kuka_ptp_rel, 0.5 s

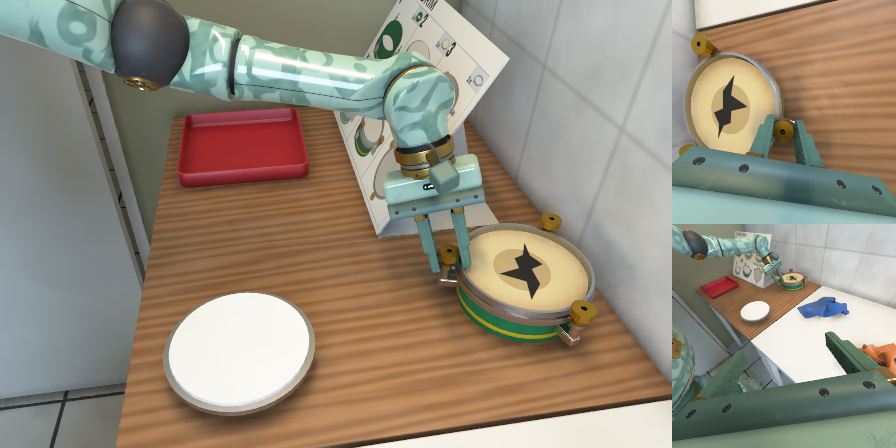R joints -3 49 7 136 -110 74 -63, 361 -186 276, 35 81 -47, 94 -34 11, 110. L joints 51 37 -34 46 -137 77 -118, 603 416 62, 33 -23 -92, -94 -10 -31, 27. Torso joints 390. Base. Camera 556 -97 504, -15 77 -62, 98 19 0

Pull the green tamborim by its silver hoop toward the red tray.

R: PTP_REL {A1 0.02, A2 -0.01, A3 -0.05, A4 -0.02, A5 -0.02, A6 -0.01, A7 0.01}
L: PTP_REL {A1 0.33, A2 1.95, A3 -0.75, A4 3.94, A5 -0.26, A6 2.44, A7 1.85}
L: GRIP(0.0)
